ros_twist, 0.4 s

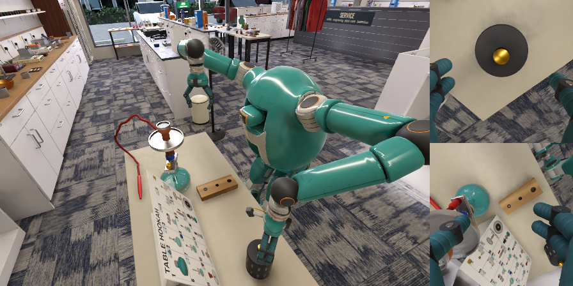R 349 -119 423, 1 1 -100, -83 55 0, 71, tips 0 -45 146, 12 44 146, -12 43 146. L 345 431 180, 7 -5 -100, -70 -71 -2, 110, tips 0 64 145, 12 -63 147, -12 -63 147. Base. Camera 614 698 818, -30 -76 -58, -92 40 -4

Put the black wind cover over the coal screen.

right_twist: {linear: {x: 0.000, y: 0.000, z: 0.000}, angular: {x: 0.00, y: 0.00, z: 0.00}}
right_gripper: {position: 0.073}
right_thumb: {thumb_x: 0.000, thumb_y: 0.000, thumb_z: 0.000}
right_index: {index_x: 0.000, index_y: 0.000, index_z: 0.000}
right_middle: {middle_x: 0.000, middle_y: 0.000, middle_z: 0.000}
left_twist: {linear: {x: 0.016, y: -0.017, z: -0.119}, angular: {x: 0.00, y: 0.00, z: 0.00}}
left_gripper: {position: 0.110}
left_thumb: {thumb_x: 0.000, thumb_y: 0.000, thumb_z: 0.000}
left_index: {index_x: 0.000, index_y: 0.000, index_z: 0.000}
left_middle: {middle_x: 0.000, middle_y: 0.000, middle_z: 0.000}
cmd_vel: {linear: {x: 0.000, y: 0.000}, angular: {z: 0.000}}
